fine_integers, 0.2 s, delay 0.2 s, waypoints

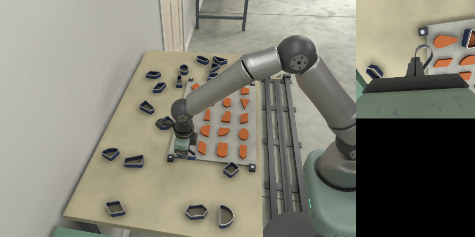R 588 29 79, 0 0 -100, -4 -100 0, 1. Base. Camera 449 691 915, 17 -70 -69, -98 -18 -5
58789,2935,7942,31408,-657,-18,143,0,0,0

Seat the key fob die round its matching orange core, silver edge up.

58692,1545,7910,31136,4203,-18,46,0,-1,0
